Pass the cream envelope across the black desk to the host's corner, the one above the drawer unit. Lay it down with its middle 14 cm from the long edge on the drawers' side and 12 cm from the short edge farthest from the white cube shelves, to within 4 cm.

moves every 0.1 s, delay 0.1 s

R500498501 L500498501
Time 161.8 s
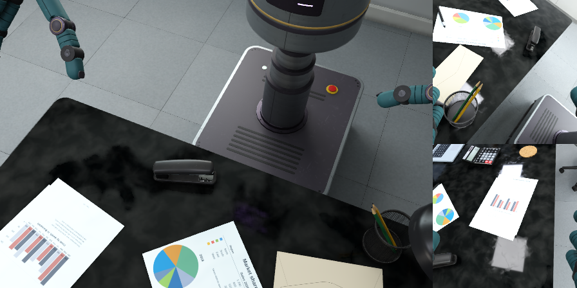C556 R406654401496563423404520521202t500381732i537616735m500616735r463616735e429493499 L589660352422563497475474593202t500620732i537383734m500383734r463383734e664505402

Lt500487506i500507503m500507503r500507503
Lt500440517i500522509m500522509r500522509
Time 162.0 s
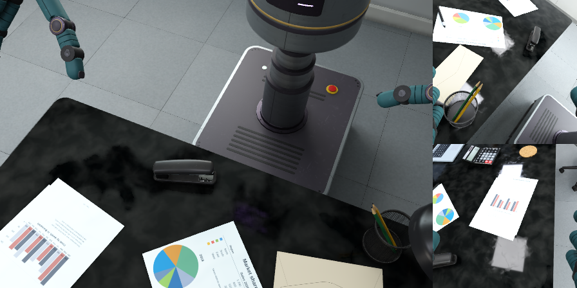C556 R406654401496563423404520521202t500381732i537616735m500616735r463616735e429493499 L589660352422563497475474593202t500619732i537383735m500383735r463383735e664505402

Lt500389511i500572516m500572516r500572516
Lt500352484i500587512m500587512r500587512
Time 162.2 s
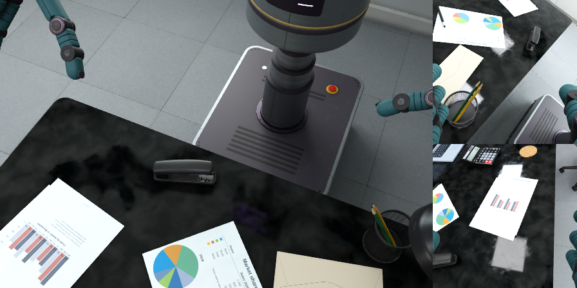C556 R406654401496563423404520521202t500381732i537616735m500616735r463616735e429493499 L589660352422563497475474593164t500589744i537397741m500397741r463397741e664505402

Lt500370462i500580503m500580503r500580503
Li500542498m500542498r500542498
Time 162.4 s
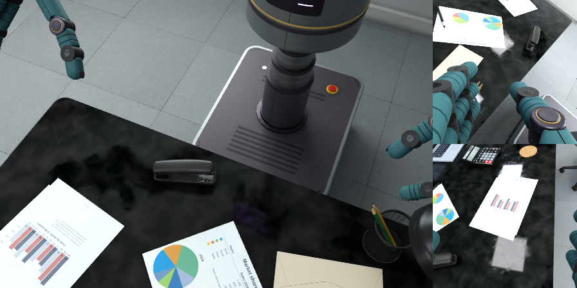C556 R406654401496563423404520521202t500381732i537616735m500616735r463616735e429493499 L589660352422563497475474593000t500482737i537469751m500463751r463469751e664505402

Lt500458473
Lt500466477m500526498
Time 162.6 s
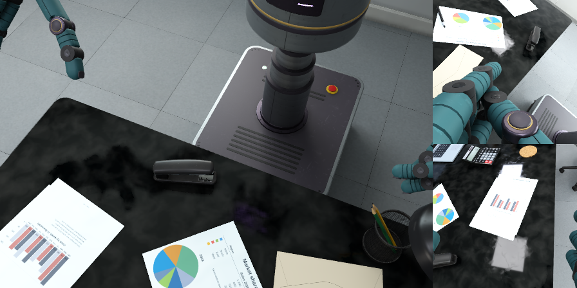C556 R406654401496563423404520521202t500381732i537616735m500616735r463616735e429493499 L589660352422563497475474593000t500473732i537484749m500453753r463484749e664505402

Lt500471479m500525498
R502500500502499501500t500506500i500494500m500494500r500494500 L495495501498500498500m500532497
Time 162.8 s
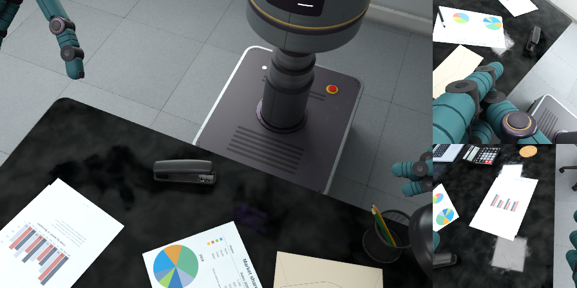C556 R406654401496563423404520521202t500381732i537616735m500616735r463616735e429493499 L589660352422563497475474593000t500471731i537485749m500450753r463485749e664505402

R505501499505496502500t500511500i500489500m500489500r500489500 L486490500496499495500t500474479m500532497
R508502498507494503500t500511500i500489500m500489500r500489500 L478486500495498491500t500473478
